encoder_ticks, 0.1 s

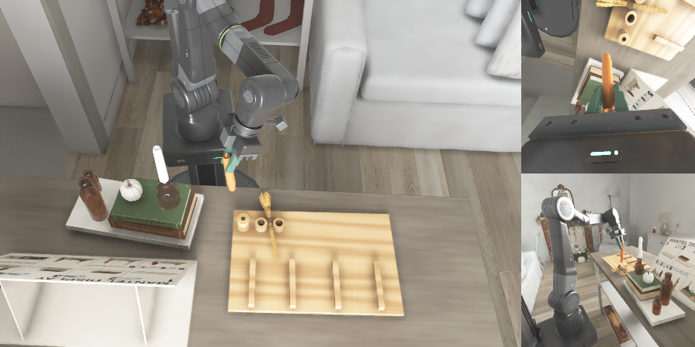R joints -29 17 76 -21 92 103, 499 79 239, 10 -35 -93, 96 27 1, 18. Torso joints 519. Base. Camera 1216 51 1204, -57 9 -81, 12 99 2
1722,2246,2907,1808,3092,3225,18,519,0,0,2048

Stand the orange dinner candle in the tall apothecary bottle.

1775,2191,2935,1818,3102,3168,9,519,0,0,2048
